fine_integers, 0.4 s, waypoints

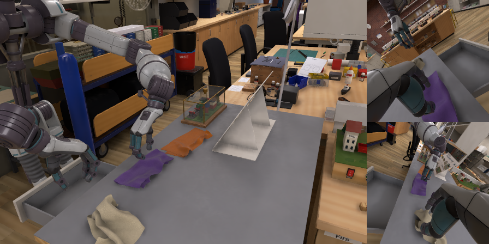R 691 -388 1012, 0 0 -100, 36 93 0, 42, tips 22 27 153, 30 89 155, 6 90 154. L 713 -71 935, 0 0 -100, 2 100 0, 44, tips 21 -26 153, 30 -90 155, 6 -90 154. Base. Camera 1278 -839 1506, -41 80 -44, 90 44 -3
69057,-38768,101199,-5788,-30846,-26,4199,2164,2678,15334,2959,8865,15464,577,8968,15443,71283,-7145,93503,-317,-31388,28,4406,2134,-2577,15321,2958,-9014,15465,598,-9033,15410,0,0,0

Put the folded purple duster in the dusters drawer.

69047,-38792,101183,-5790,-30846,-28,4171,2139,2710,15332,2957,8869,15461,579,8915,15370,71391,-7137,92393,-447,-31386,25,4440,2152,-2544,15321,2957,-9032,15463,593,-9054,15416,13,-5,0
